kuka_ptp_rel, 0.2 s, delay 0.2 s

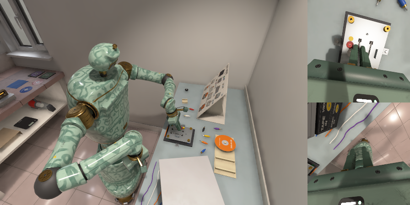R joints 111 73 -98 129 -121 108 51, 389 -309 134, 0 1 -100, -50 -86 0, 18. L joints 79 25 -81 108 86 -111 -65, 515 67 50, 37 -1 -93, -1 -100 0, 7. Torso joints 270. Base. Camera 617 -654 857, -27 73 -63, 95 31 -5

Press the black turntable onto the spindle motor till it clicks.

L: PTP_REL {A1 1.31, A2 5.69, A3 0.66, A4 2.27, A5 4.44, A6 -0.92, A7 2.05}
L: GRIP(8.6)
